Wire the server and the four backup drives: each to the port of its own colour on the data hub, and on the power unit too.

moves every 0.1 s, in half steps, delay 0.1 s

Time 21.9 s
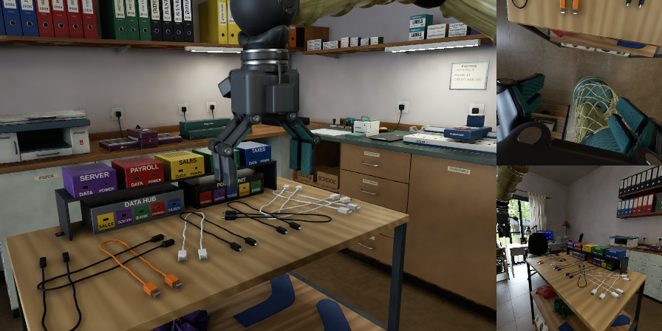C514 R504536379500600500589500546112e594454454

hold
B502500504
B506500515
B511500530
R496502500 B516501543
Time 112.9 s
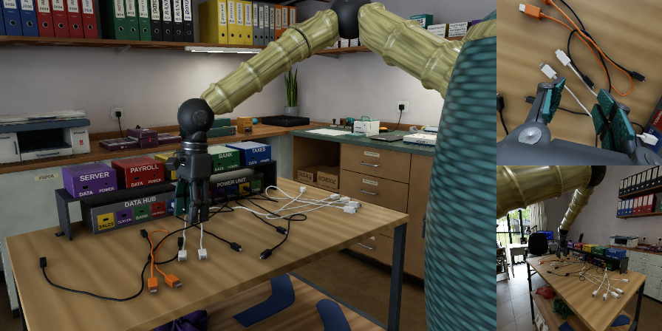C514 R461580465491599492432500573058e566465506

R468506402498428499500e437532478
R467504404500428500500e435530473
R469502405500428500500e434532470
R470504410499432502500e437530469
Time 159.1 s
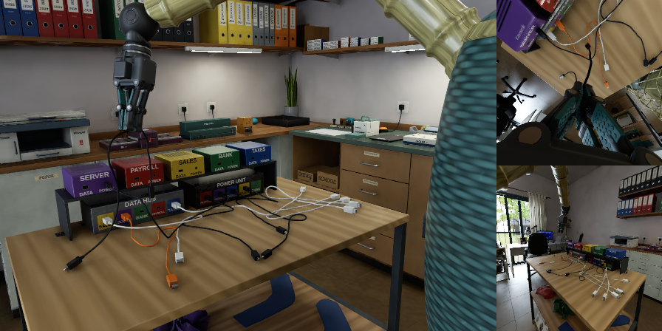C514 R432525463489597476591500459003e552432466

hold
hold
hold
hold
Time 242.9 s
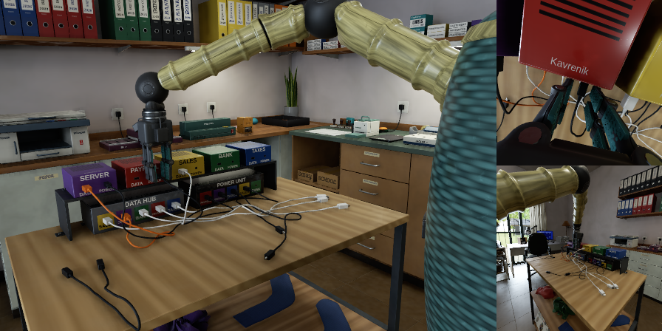C514 R436564504500600500581500559032e549465495

R551452487500514500500
R580456501500526500500
R600476522500540500500
R612496537498548499500e593458522
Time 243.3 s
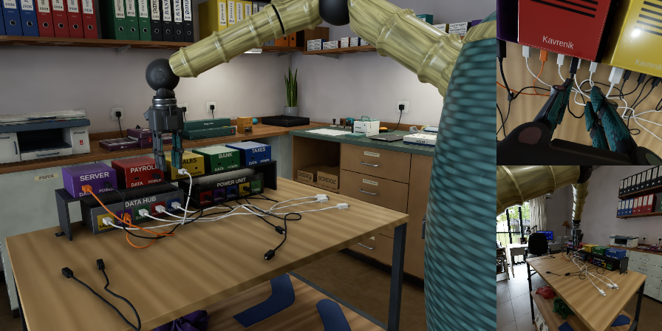C514 R447555502499600501587500550032e560455495

R616504542498550499500e596468526
R616504542499550497500e593468518
R617502540499550497500e593468511
R615502539499550497500e592470508
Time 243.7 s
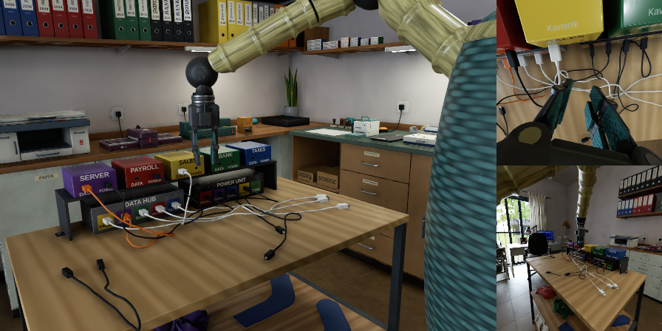C514 R472555511499600500599501515032e581446500

R615508541499548497500e589474504
R612514542498548499500e584478501
R608520537498546499500e577484502
R601526536499544497500e568488501
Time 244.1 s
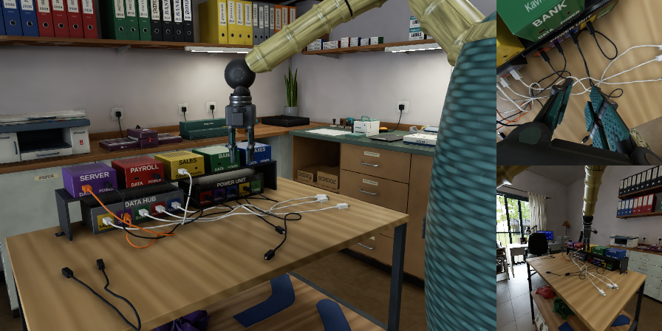C514 R497557520499600499597501478032e601441501

R596534533501542498500e557492500
R592542533501540498526e551496499
R590544532499538497500e546498500
R590544532499538497500e541498500
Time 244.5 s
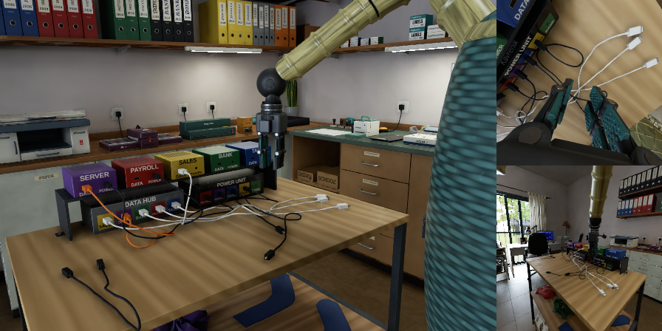C514 R519564527499600499585501447037e615439501

R588544531501538498500e539498499
R588544531501538498500e538500498
R586544530500536500500e533500498
R582542530500536500500e528500499
